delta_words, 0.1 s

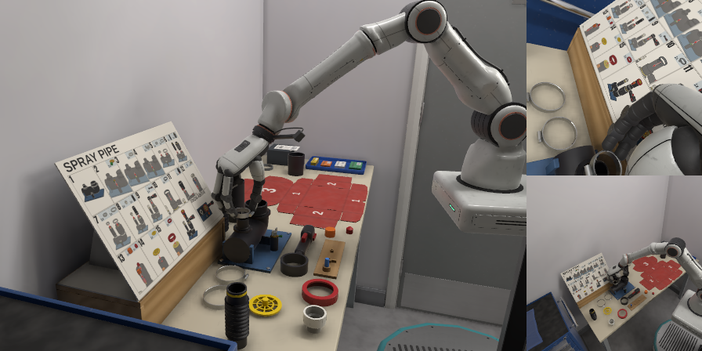R -54 436 1025, 1 100 1, -87 1 -50, 38, tips 22 35 177, 33 94 178, 9 94 178, -14 61 80, -31 60 72. Base. Camera 586, 0 32 95, 100 -1 0

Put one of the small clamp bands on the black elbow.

R right 0 tipaway 0 close 15t500512498i499495499m500495498r500500500l501500501 B500500500
